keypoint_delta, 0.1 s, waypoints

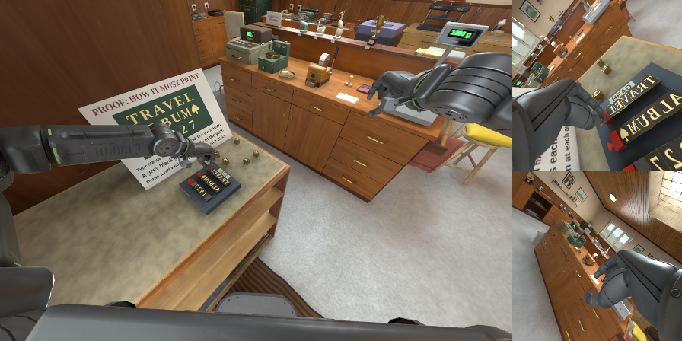R 289 218 402, 2 88 47, 4 -47 88, 19, tips 12 18 104, 13 61 105, 6 37 63, -9 34 55, -18 33 50. L -172 469 421, 1 100 2, -68 2 -73, 0, tips 12 -32 104, 13 -47 105, 6 -36 63, -8 -34 56, -17 -33 50. Base. Camera 533, 0 76 65, 100 0 0

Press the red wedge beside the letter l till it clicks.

R501499498499502497499498504t500500500i500500500m500500500r500500500l501500500 L500487499497500497503499504t500500501i500500500m500500500r501500500l500500500 B500501499
